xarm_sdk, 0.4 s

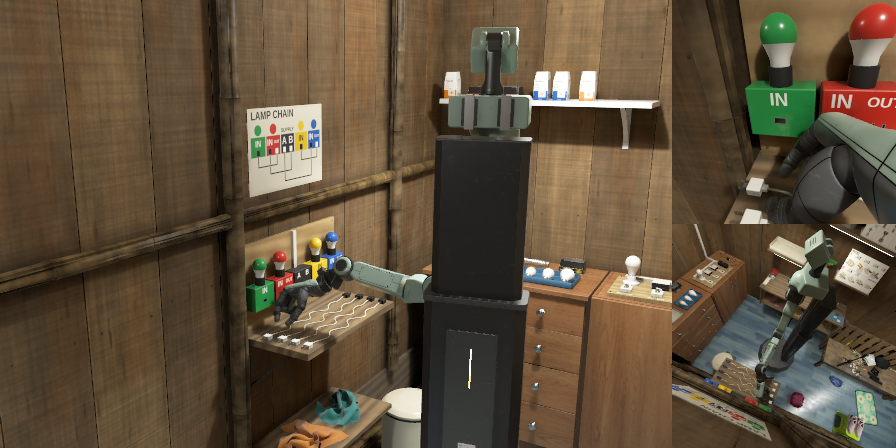R 91 637 57, -57 26 -78, 33 94 7, 14, tips 20 32 148, 21 79 150, 8 53 90, -13 49 80. Base. Camera -1783 -185 843, 92 32 -22, 32 -95 0
arm.set_servo_cartesian([91.0, 637.2, 57.0, 174.8, -38.2, 163.6])
arm.set_gripper_position(107)
arm.move_thumb(19.6, 32.4, 148.3)
arm.move_index(20.8, 79.4, 149.7)
arm.move_middle(8.0, 52.6, 90.0)
arm.move_ring(-13.4, 48.6, 80.1)
base.move(0.0, 0.0, 0.0)

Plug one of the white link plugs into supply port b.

arm.set_servo_cartesian([57.5, 661.6, 34.9, 174.9, -38.2, 163.6])
arm.move_index(20.9, 79.9, 149.7)
arm.move_middle(7.8, 52.0, 89.5)
arm.move_ring(-14.1, 48.5, 79.7)
